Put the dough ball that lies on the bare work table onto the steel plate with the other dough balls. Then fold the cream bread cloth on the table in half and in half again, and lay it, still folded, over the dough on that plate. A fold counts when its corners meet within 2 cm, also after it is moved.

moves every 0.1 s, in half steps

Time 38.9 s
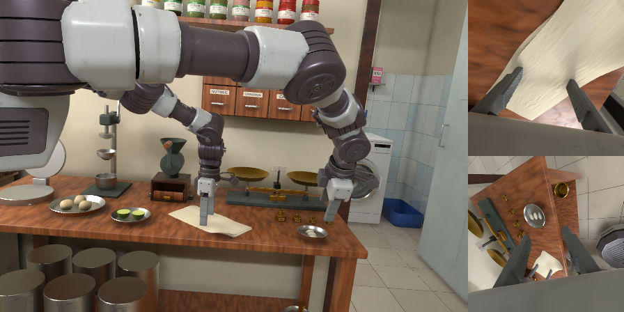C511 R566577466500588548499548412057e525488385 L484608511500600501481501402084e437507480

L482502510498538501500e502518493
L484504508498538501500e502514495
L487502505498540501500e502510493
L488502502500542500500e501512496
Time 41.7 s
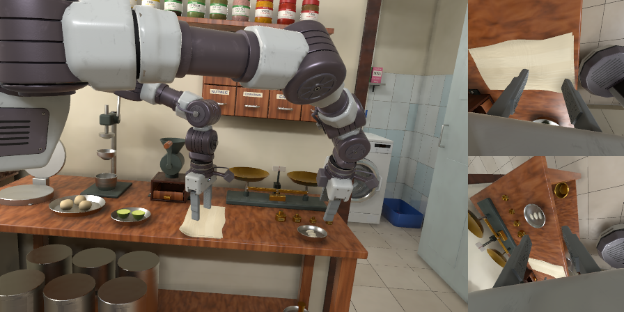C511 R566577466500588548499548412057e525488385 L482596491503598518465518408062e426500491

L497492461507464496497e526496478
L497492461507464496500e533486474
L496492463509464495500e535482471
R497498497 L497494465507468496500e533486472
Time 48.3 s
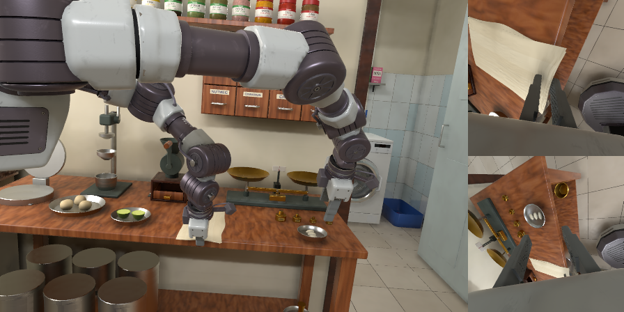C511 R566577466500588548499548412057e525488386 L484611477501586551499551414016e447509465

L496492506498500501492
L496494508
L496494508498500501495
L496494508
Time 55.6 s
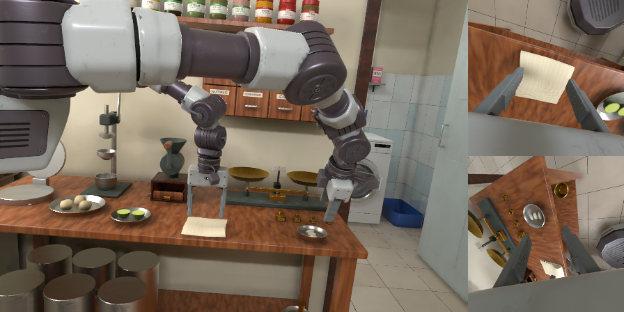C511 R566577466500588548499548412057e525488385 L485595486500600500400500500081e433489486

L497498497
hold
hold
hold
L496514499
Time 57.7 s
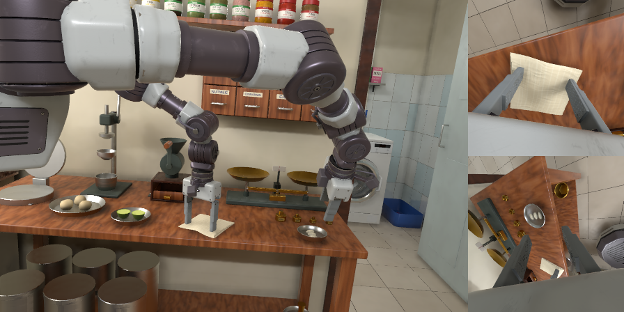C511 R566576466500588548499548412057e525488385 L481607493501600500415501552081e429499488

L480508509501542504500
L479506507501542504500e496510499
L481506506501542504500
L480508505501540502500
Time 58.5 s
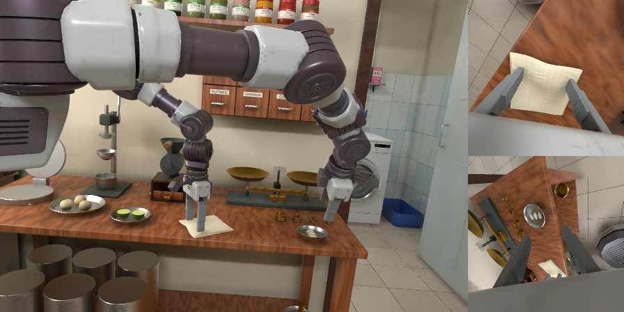C511 R566576466500588548499548412057e525488385 L476607495501600499456501590081e426499491

L482506502501542502500
L482506502503542501500e499512503
L482506502503542501500e499512503
L480506503501542502500e500502500
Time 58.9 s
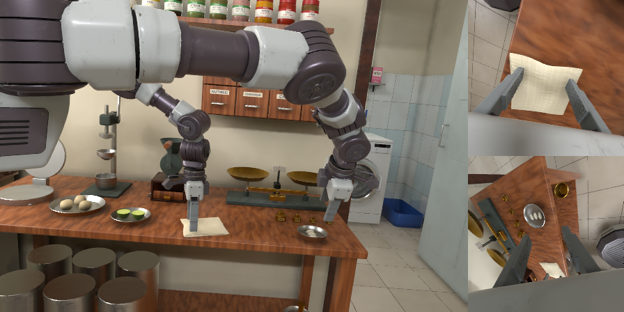C511 R566577466500588548499548412057e525488385 L474607495501600499483501598081e424498493

L480506503501542502500e504498499
L484506501503538501500e502506499
L485502501503532501500e496512501
L489486499503520501500e496498501
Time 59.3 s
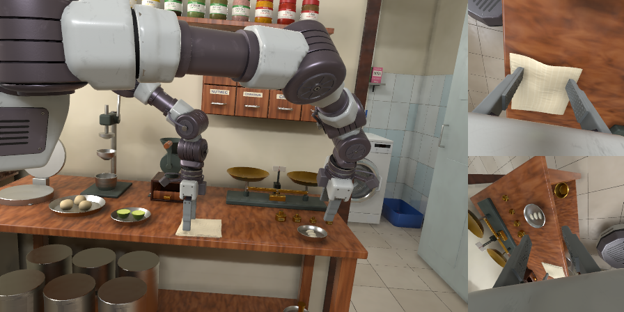C511 R566576466500588548499548412057e525488385 L472606496500600499506501600081e423497494

L494468496503508501491
L512452479510500499490
L531446460519496500482
L545458445527494499500
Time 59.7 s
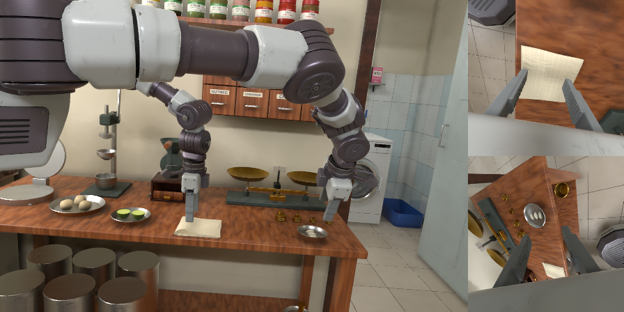C511 R566576467500588548499548412057e525488385 L476598491500600508506492599063e424492493

L552470440532492500492
L542484450527492499500
L532488464521494499500
L513494483
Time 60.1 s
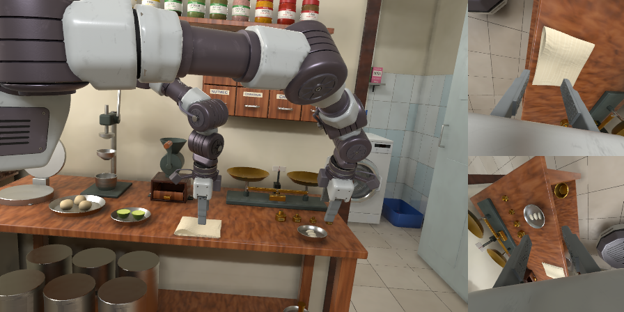C511 R566577466500588548499548412057e525488385 L484595482500597525501475597058e437490481

L501496496504500499500
L494498502
hold
hold
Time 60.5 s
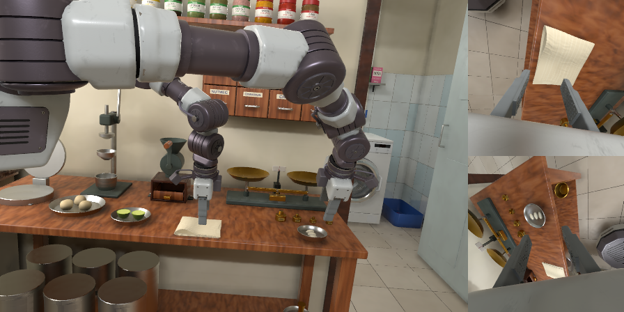C511 R566576466500588548499548412057e525488385 L484594482501597526501474597058e438490480

L486500509496500499505
L471502520489500499515
L452506539479498501500
L437508551473498501517
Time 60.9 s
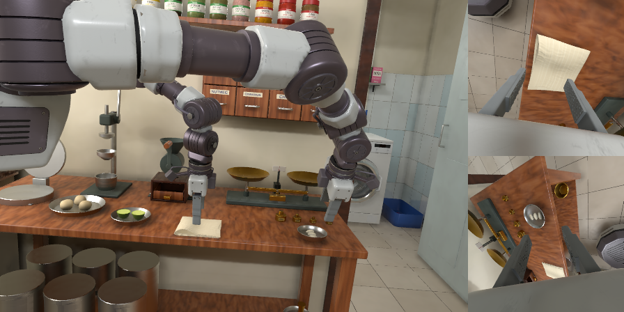C511 R566577466500588548499548412057e525488385 L478595487500599517501483599075e432490486

L431510557470498500500
L435514552472500499507
L457524534481500500500
L482534515492500501500
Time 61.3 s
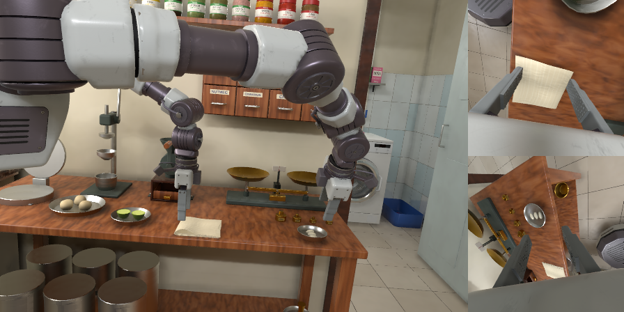C511 R566576467501588548499548412057e525488385 L468599496500600500501500600085e417492497

L503536501498500501500
L508532499
L509526497
L508518499
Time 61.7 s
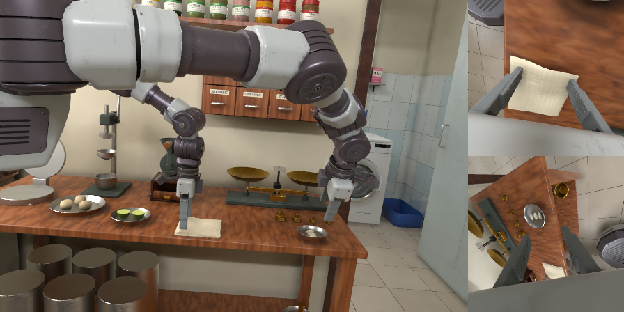C511 R566577466500588548499548412057e525488385 L470606496500600500501500600085e420497496

L506492498
L503466497502500499490
L517454482510500499500e523464488
L533456461521500499481e547468469
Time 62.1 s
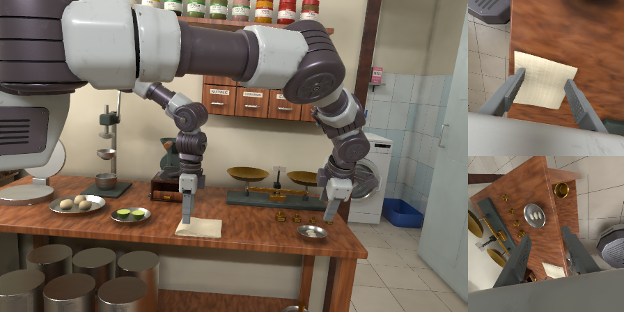C511 R566577467500588548499548412057e525488385 L472600494500600504501496600072e421494495

L549462445530500500500e571478448
L554470441532500500490e579486435
L545480451525502500500e569494434
L531484466519502500500e549500452
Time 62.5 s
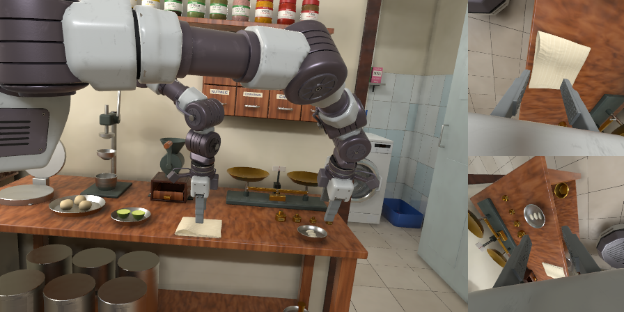C511 R566577466500588548499548412057e525488385 L483595484500597523501477597058e434489484

L513492483e528504471
hold
hold
L496502499500500500500
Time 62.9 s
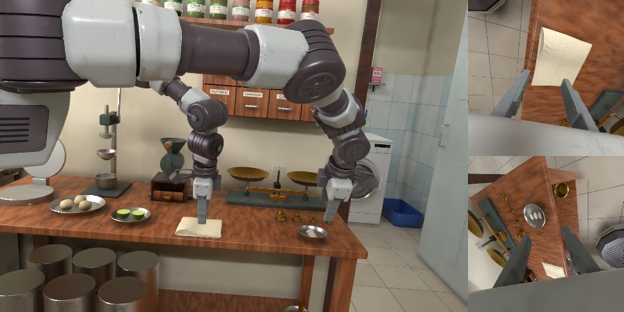C511 R566577466500588548499548412057e525488386 L484594483500597526501474597058e438489481

hold
L497498499501486496500
L496498499501464489500
L496498499501434483500
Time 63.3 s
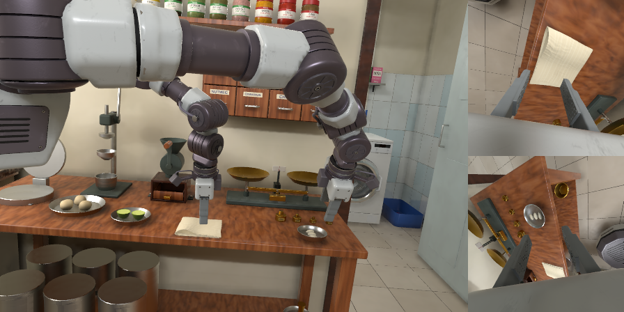C511 R566577466500588548499548412057e525488385 L484594483501597526484474595058e437490481

L496498501500408475500
L497500499499394471500
L496500501498386469500e494522506
L496500499499386471500e503512497
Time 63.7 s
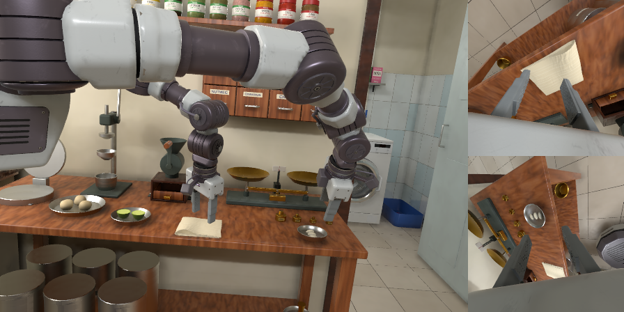C511 R566577466500588548499548412057e525488385 L484595483501597525420485559058e435495483

L496496499500386470500e503502497
L497496499500386470500e501506497
L496500499500386468500e505502496
L498496501500386468500
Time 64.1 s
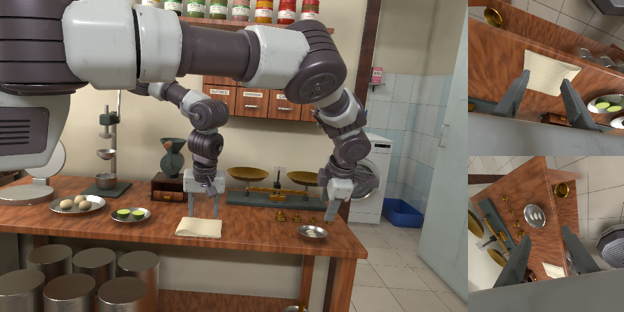C511 R566576466500588548499548412057e525488385 L484594483501597526401505484058e435495483

L497500499500386470500e502504495
L496502499499386471500e506504494
L497498499500388470500e506498494
L497496499500392470500e498506501
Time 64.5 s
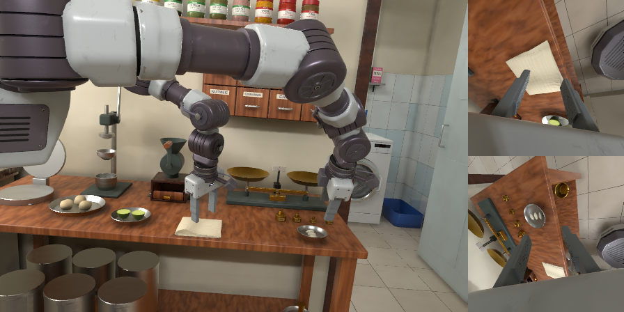C511 R566576466500588548499548412057e525487386 L484595483500597526444522420058e436495482

L495500498499402473500e500504500
L496496501499418477500
L498496501499440484500e503500497
L496500499499464492500
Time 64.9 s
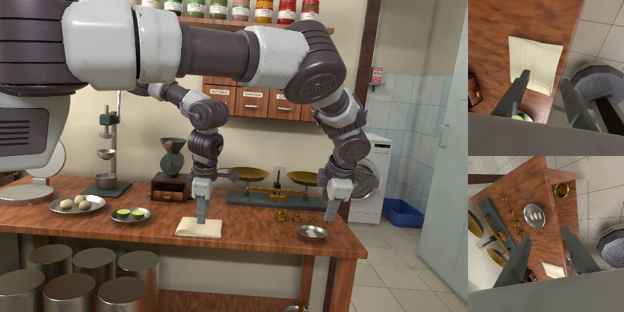C511 R566576466500588548499548412057e525488385 L484595483500597526495526403058e435496483

L497498499501484496500
hold
hold
hold
L497514499508500499500
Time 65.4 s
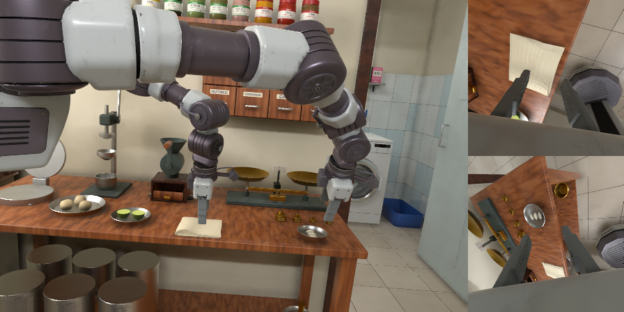C511 R566577466500588548499548412057e525488385 L484594483500597526499526403058e435496483

L501528496516500499500
L504546492525500500500
L506550494530498500500
L504554492528498501500e544550430
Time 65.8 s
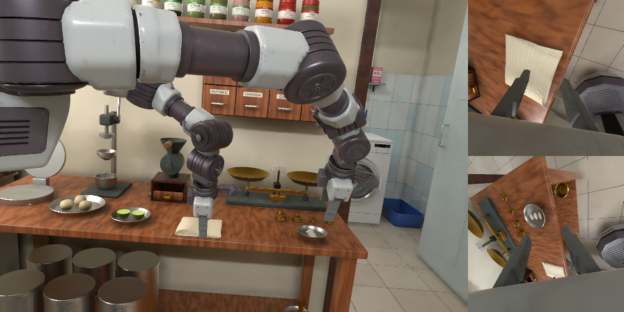C511 R566577466500588548499548412057e525488385 L485604482500591542500542409058e442503475

L502550493523498499500
L499542498515500499500
L495530498506500500492
L495516487502500499500
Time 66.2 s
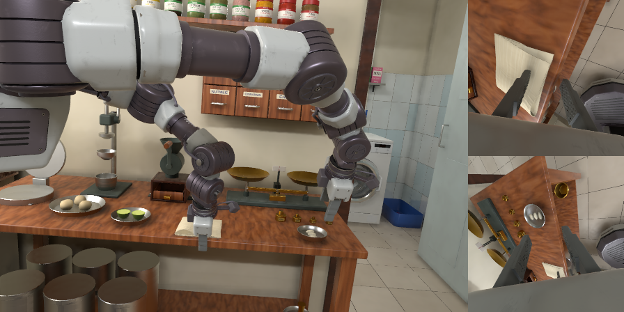C511 R566576466500588548499548412057e525488385 L486612481500586550500550414054e446510466

L497504472499500498486
L495504461
L495504461498500501490
L496502476
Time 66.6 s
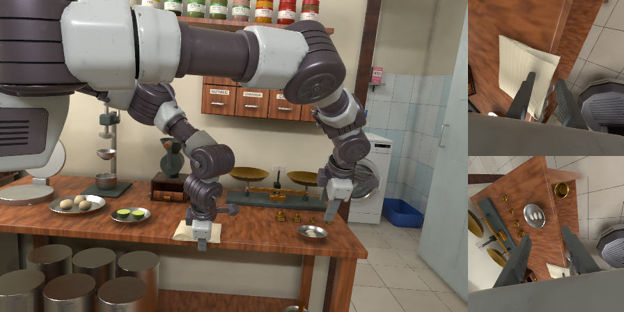C511 R566576466500588548499548412057e525488385 L486611475500586552500552414035e447511463

L496500493496500501488
L496500506496500499500
L496500508496500499490
L496498508
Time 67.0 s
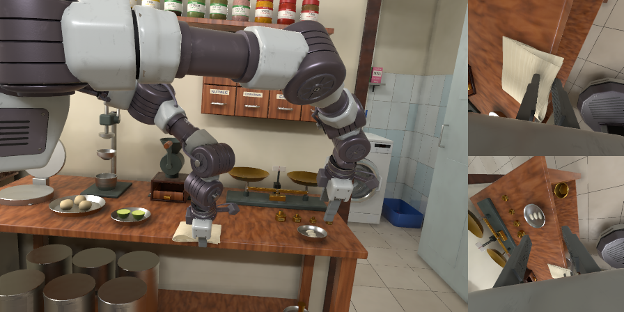C511 R566577466500588548499548412057e525488386 L486611477500586551500551414021e447511463

L496496508498500501490
L496494508
L496492508497500499491
L497494510
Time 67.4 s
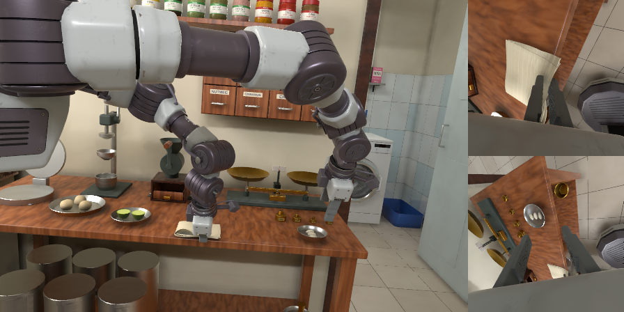C511 R566576466500588548499548412057e525488385 L486609478500586550500550414010e447510465

L495494510498500501494
L494496508498500501495
L496496506
hold
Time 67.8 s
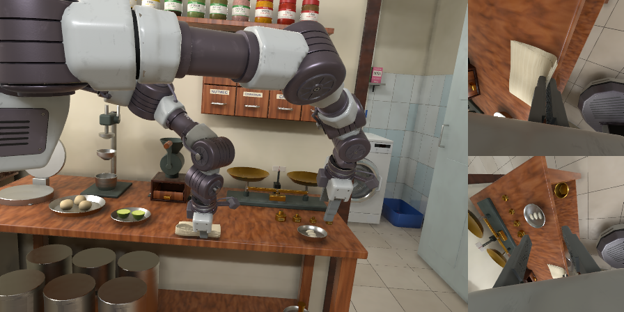C511 R566577466500588548499548412057e525488386 L486608480500587550500550413005e446509466

hold
hold
hold
L496478501
L496454501
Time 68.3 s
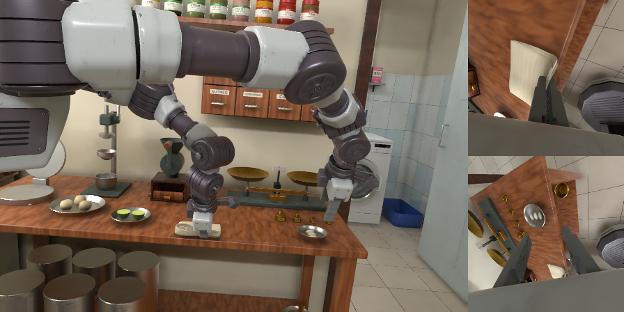C511 R566577466500588548499548412057e525488385 L485607480500587550500550413005e446508467

L491430505500502500500e499436517
L484418510500502500500e501408515
Re495510510 L469408521498502501500e488394527
L455404530496500501500e470386537
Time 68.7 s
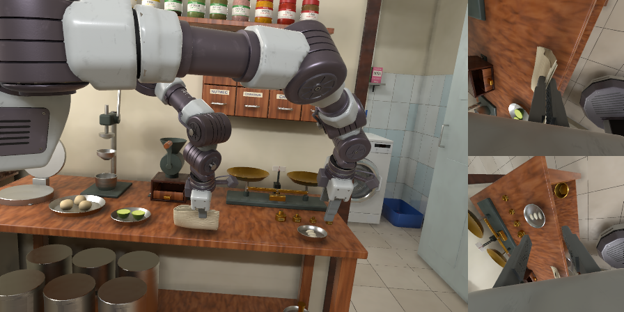C511 R566576466500588548499548412057e525488385 L483592482501587549499549413005e445491471

L436412536496502501500e453402550
L424422538496506501500e438418559
L407446538498512501500e426444567
L396466535498516501500e418460568
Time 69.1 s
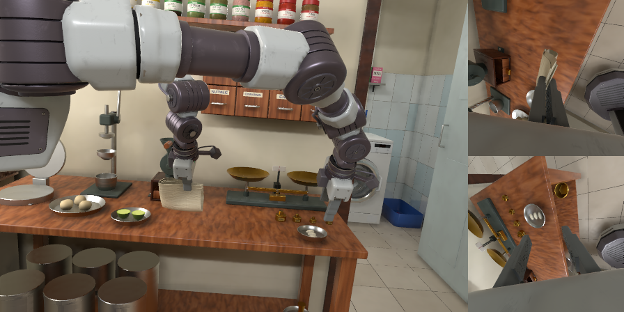C511 R566577466500588548499548412057e525488385 L469577489503588547495547412005e433473483

L389478534500520500500e412470566
L389484534500520500500
L392488530500520500500
L392490530501520502500
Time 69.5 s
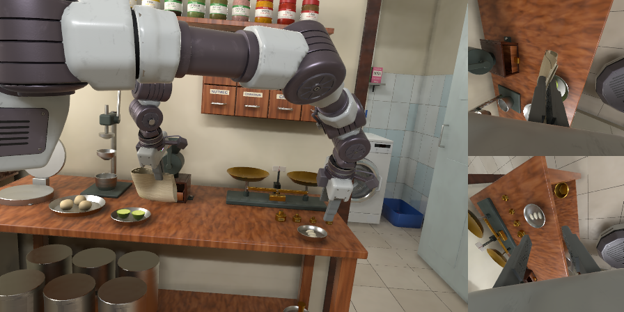C511 R566576466500588548499548412057e525488385 L447573496510588546483547413005e414468496

L396492531503522501500
L402496529504520499500
L404500528504520499500
L410502526506520498500
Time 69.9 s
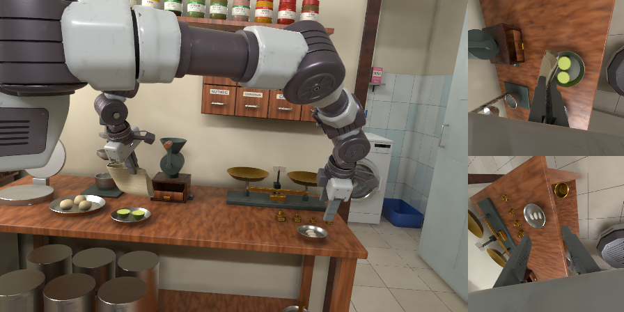C511 R566577466500588548499548412057e525488385 L427572502517587545471549418005e390470506

L414504525506520498500
L417506524505520496500e307562509
L419508521505522496500e277586485
L419508523507522496500e265596449
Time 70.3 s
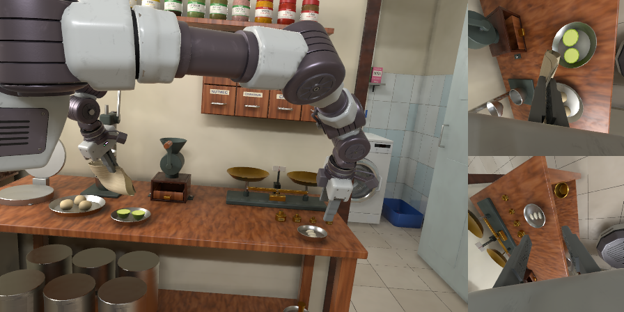C511 R566577466500588548499548412057e525488385 L411574507525586545460552424005e352481508

L417508524508522497500
L416506526508520497500
L420504525507520496500
L426504523507520496500
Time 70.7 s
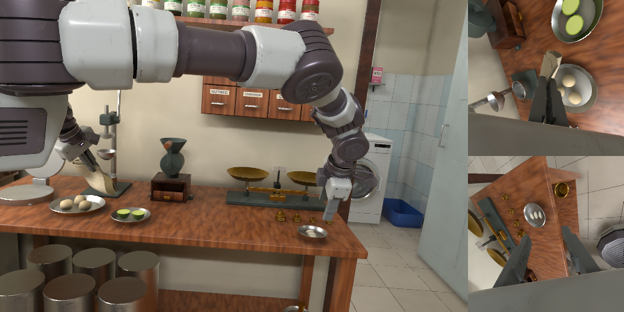C511 R565576466500588548499548412057e525488386 L394576513533583545452556432005e312495487

L439502519507518496500
L454502514506514498500
L476502504
L491500499503504501500
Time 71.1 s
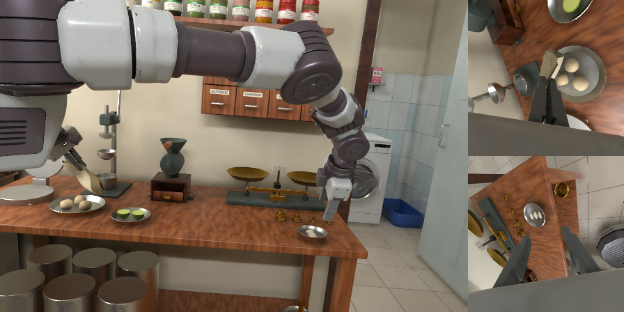C511 R565576466501588548499548412057e525489386 L384576516539581544447559439005e298498472

hold
L501498497
hold
hold
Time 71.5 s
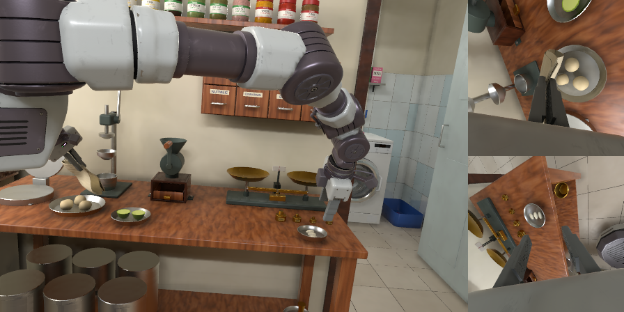C511 R566577466500588548499548412057e525489386 L385577516539581544446559440005e298498471

hold
hold
L496512489506502494500
L489524480514502487500
